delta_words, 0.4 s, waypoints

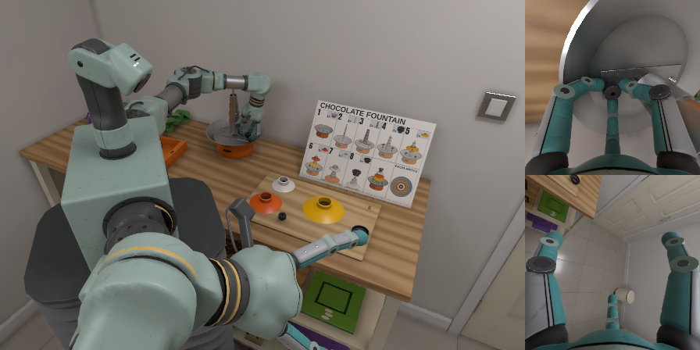R 73 373 270, 69 57 44, 70 -36 -62, 142, tips 0 -82 147, 71 41 147, -71 41 147. L -59 728 1284, -23 97 10, -97 -22 -15, 24, tips 0 20 146, 19 -11 145, -16 -9 144. Camera 820, 0 59 81, 100 0 0

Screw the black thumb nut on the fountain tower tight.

R right 0 L right 0 tipaway 13 ccw 52 tipright 5 open 1t500501500i500500500m499500500
